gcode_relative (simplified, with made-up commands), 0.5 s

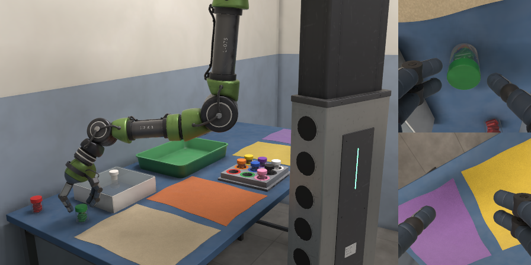R 359 -499 228, 0 1 -100, 0 100 1, 60, tips 0 -39 145, 12 38 146, -12 38 146. L 331 590 58, 21 4 -98, -17 99 1, 46, tips 0 32 145, 12 -31 146, -12 -31 146. Base. Camera -779 835 555, 83 -50 -26, -52 -85 -3

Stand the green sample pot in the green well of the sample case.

T1 G91 G1 X0.0 Y0.0 Z0.0 A0.0 B0.0 C0.0 S60.1
T2 G91 G1 X-0.6 Y-0.3 Z-3.6 A-0.2 B-0.1 C0.0 S40.2
T2 M100 (thumb) 0.0 -5.0 0.3
T2 M100 (index) 0.0 4.2 0.0
T2 M100 (middle) 0.0 4.8 0.0
